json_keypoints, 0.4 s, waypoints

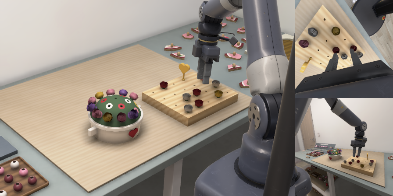R 477 -218 125, -8 14 -99, -88 45 13, 40. Base. Camera -461 935 881, 63 -60 -50, -68 -74 3
{"arm": {"points": [486.1, -234.9, 243.0, 503.6, -231.7, 120.6, 450.6, -204.8, 128.5]}, "base": [0.0, 0.0, 0.000]}

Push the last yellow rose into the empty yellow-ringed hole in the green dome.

{"arm": {"points": [456.2, -262.4, 201.1, 475.1, -288.2, 81.6, 422.1, -260.2, 82.2]}, "base": [0.0, -0.1, 0.000]}
